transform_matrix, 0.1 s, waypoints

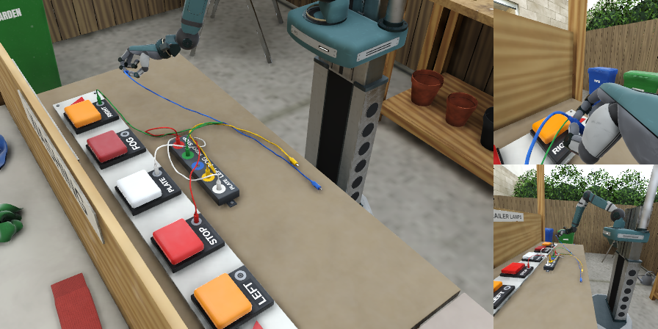R 628 -308 170, 71 8 -70, 35 -90 25, 0, tips 18 36 105, 19 57 108, 6 45 63. Base. Camera 1110 1033 1005, -43 -60 -67, -81 59 0
matrix: 0.614 0.353 0.706 0.628 0.423 -0.902 0.083 -0.308 0.666 0.248 -0.703 0.170; gripper: 0.000; thumb: 0.018 0.036 0.105; index: 0.019 0.057 0.108; middle: 0.006 0.045 0.063
base: 0.000 0.000 0.000

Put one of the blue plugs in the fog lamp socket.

matrix: 0.489 0.308 0.816 0.682 0.319 -0.934 0.161 -0.285 0.812 0.181 -0.555 0.170; thumb: 0.020 0.055 0.094; index: 0.022 0.038 0.093
base: 0.000 0.000 0.001
